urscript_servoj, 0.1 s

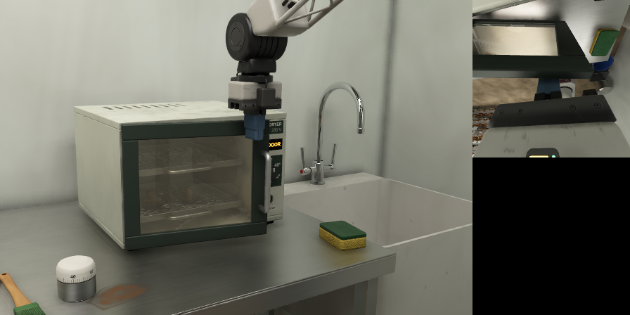R joints -2 -1 16 103 0 63 1, 721 20 1145, 0 0 -100, 1 -100 0, 0. Camera -115 580 1299, 83 -52 -20, -52 -85 1
servoj([-0.0276, -0.0205, 0.2727, 1.7955, 0.0016, 1.0944, 0.0179])
rq_move(255)

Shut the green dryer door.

servoj([-0.0175, 0.0212, 0.2683, 1.7494, -0.0008, 1.1003, 0.0092])
rq_move(253)
